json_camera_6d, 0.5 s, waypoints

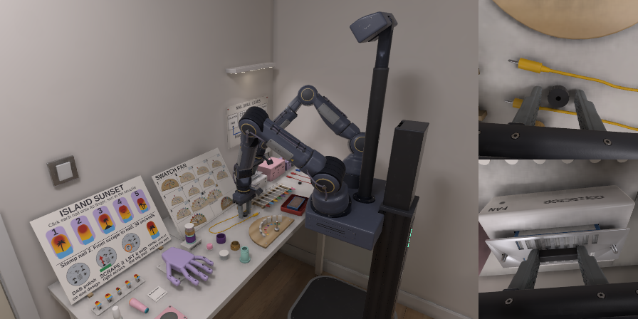R 62 80 1675, -25 79 56, -61 32 -73, 49. L 26 256 1444, 3 93 38, -68 29 -67, 44. Base. Camera 1595, -3 -93 -37
{"right": {"position": [0.062, 0.080, 1.675], "rotation": [0.752, 0.524, -0.400, -0.609, 0.317, -0.727], "gripper": 0.049}, "left": {"position": [0.026, 0.256, 1.444], "rotation": [0.728, 0.236, -0.643, -0.684, 0.295, -0.667], "gripper": 0.044}, "base": [0.000, 0.000, 0.000]}

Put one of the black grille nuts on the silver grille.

{"right": {"position": [0.062, 0.081, 1.675], "rotation": [0.752, 0.524, -0.400, -0.608, 0.317, -0.728], "gripper": 0.064}, "left": {"position": [0.026, 0.256, 1.444], "rotation": [0.729, 0.232, -0.644, -0.683, 0.297, -0.667], "gripper": 0.000}, "base": [0.000, 0.000, 0.000]}
